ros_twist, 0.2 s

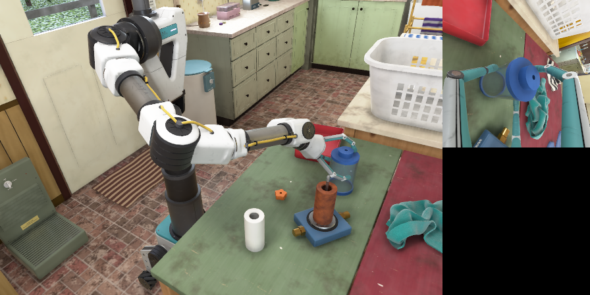R 632 142 111, 52 61 -60, 85 -34 40, 91, tips 0 -53 198, 41 24 199, -48 28 199. Camera 785 -776 771, -48 68 -56, 84 54 -7

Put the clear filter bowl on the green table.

twist: {linear: {x: -0.001, y: -0.003, z: 0.002}, angular: {x: 0.00, y: 0.00, z: 0.00}}
gripper: {position: 0.093}
thumb: {thumb_x: 0.000, thumb_y: -0.015, thumb_z: 0.000}
index: {index_x: 0.011, index_y: 0.005, index_z: -0.002}
middle: {middle_x: -0.010, middle_y: 0.009, middle_z: 0.000}
